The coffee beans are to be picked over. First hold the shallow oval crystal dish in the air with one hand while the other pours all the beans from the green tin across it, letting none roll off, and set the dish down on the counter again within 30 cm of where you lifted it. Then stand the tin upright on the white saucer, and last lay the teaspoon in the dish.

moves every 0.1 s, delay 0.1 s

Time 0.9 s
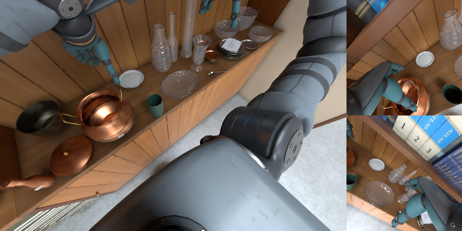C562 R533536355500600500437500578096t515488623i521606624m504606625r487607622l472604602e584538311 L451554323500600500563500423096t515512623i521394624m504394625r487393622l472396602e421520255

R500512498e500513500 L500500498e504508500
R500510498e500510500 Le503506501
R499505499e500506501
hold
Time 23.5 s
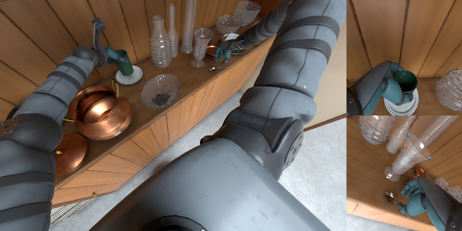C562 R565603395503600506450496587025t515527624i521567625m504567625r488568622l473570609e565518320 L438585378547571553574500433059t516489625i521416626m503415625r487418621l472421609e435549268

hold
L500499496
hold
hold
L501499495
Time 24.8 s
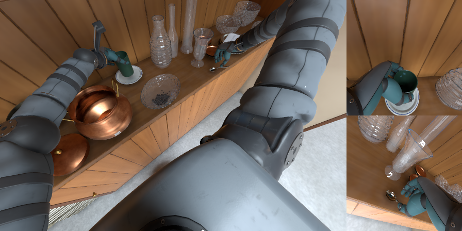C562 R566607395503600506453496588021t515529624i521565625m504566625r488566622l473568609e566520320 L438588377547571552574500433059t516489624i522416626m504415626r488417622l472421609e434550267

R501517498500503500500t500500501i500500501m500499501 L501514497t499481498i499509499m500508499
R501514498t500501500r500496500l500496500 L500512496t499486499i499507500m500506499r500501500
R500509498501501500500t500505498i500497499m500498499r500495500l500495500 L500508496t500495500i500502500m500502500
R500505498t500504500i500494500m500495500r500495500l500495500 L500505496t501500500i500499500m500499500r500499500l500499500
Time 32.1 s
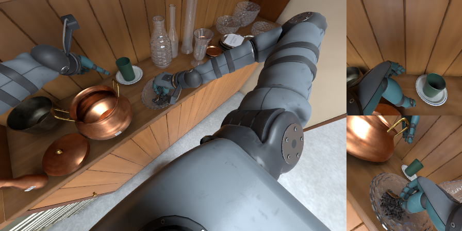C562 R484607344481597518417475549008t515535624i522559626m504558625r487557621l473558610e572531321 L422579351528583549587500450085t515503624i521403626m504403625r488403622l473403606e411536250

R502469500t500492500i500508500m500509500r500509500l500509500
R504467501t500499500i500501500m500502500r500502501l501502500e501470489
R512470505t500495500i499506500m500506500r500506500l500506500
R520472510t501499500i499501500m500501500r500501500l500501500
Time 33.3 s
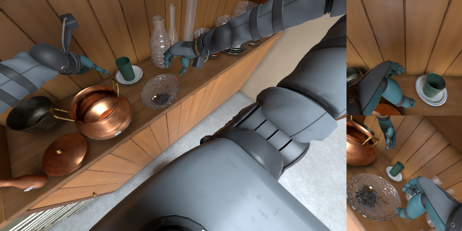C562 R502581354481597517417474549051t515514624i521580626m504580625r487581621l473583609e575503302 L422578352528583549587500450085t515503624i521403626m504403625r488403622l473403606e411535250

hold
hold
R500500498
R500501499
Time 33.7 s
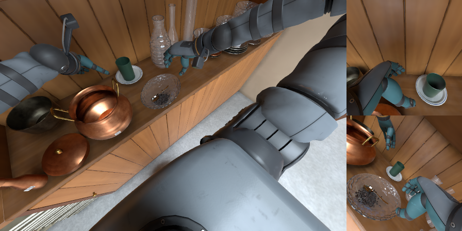C562 R502581354481597518417475549051t515514624i521580626m504580625r487581621l473583609e575503302 L422578352528583549587500450085t515503624i521403626m504403625r488403622l473403606e411535250

hold
hold
R500499498
hold
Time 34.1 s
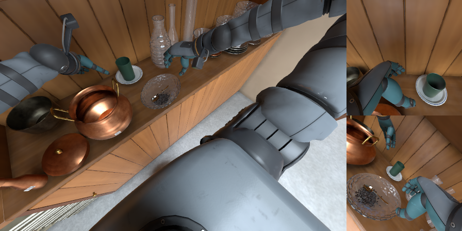C562 R502582354481597518417475549051t515514624i521580626m504580625r487581621l473583609e575503302 L422578352528583549587500450085t515503624i521403626m504403625r488403622l473403606e411535250

hold
hold
hold
hold
hold
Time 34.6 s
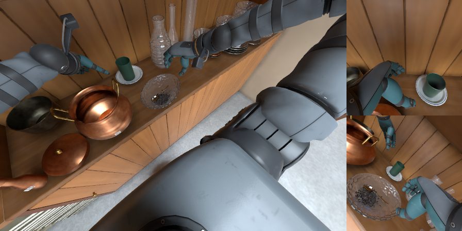C562 R502582354481597517417475549051t515514624i521580626m504580625r487581621l473583609e575503302 L422578352528583549587500450085t515503624i521403626m504403625r488403622l473403606e411535250

hold
hold
hold
hold
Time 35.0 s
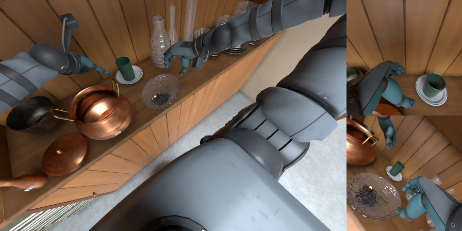C562 R502582354481597518417475549051t515514624i521580626m504580625r487581621l473583609e575503302 L422578352528583549587500450085t515503624i521403626m504403625r488403622l473403606e411535250

hold
hold
hold
hold
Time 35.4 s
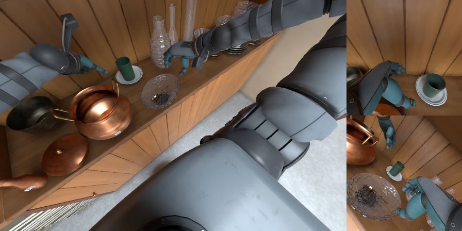C562 R502582354481597518417475549051t515514624i521580626m504580625r487581621l473583609e575503302 L422578352528583549587500450085t515503624i521403626m504403625r488403622l473403606e411535250

hold
hold
hold
hold
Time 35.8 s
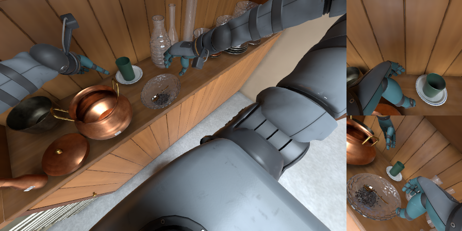C562 R502582354481597518417475549051t515514624i521580626m504580625r487581621l473583609e575503302 L422578352528583549587500450085t515503624i521403626m504403625r488403622l473403606e411535250

done
